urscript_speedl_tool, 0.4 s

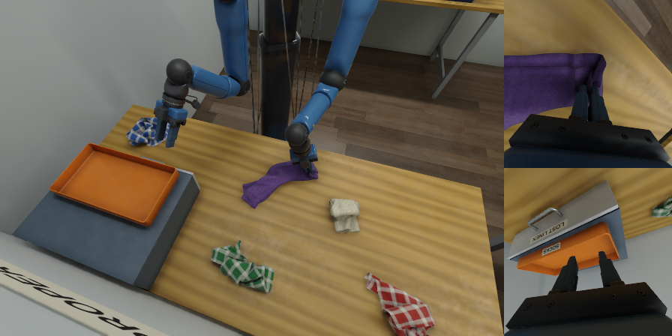R -313 629 517, -37 79 -49, 80 0 -60, 40. L 194 853 539, 32 95 0, 95 -32 -1, 9. Base. Camera 885, -3 84 54, 100 4 0

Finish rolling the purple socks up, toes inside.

speedl(in_tool([0.000, 0.000, 0.000, 0.00, 0.00, 0.00]), a=5) # right
rq_move(146) # right
speedl(in_tool([-0.001, -0.022, -0.013, 0.25, -0.01, -0.01]), a=5) # left
rq_move(138) # left
set_base([0.000, 0.000, 0.000])
